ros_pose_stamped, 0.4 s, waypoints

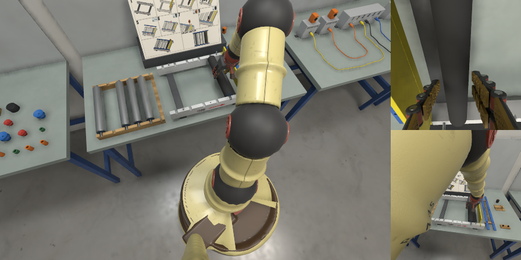R 529 -441 98, 38 -15 -91, 36 93 0, 56. Base. Camera 26 147 903, 34 -27 -90, -62 -78 0
pose: {position: {x: 0.5293, y: -0.4409, z: 0.0978}, orientation: {x: 0.182, y: 0.961, z: -0.038, w: 0.206}}
gripper: {position: 0.0561}
base: {forward: 0.0000, left: 0.0000, turn_left: 0.000}

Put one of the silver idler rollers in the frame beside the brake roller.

pose: {position: {x: 0.5440, y: -0.4020, z: 0.1385}, orientation: {x: 0.182, y: 0.961, z: -0.037, w: 0.206}}
gripper: {position: 0.0511}
